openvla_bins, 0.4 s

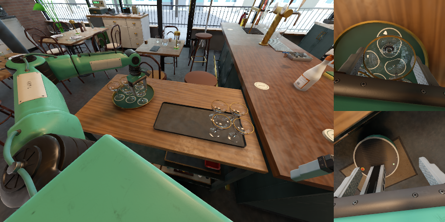R 343 167 227, 1 67 74, 85 39 -37, 110. L -177 -139 737, 2 67 74, -60 60 -53, 89. Base. Camera 563, -1 -67 -74

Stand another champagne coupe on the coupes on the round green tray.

128 128 128 128 128 128 255 128 128 128 128 128 128 254 128 128 128
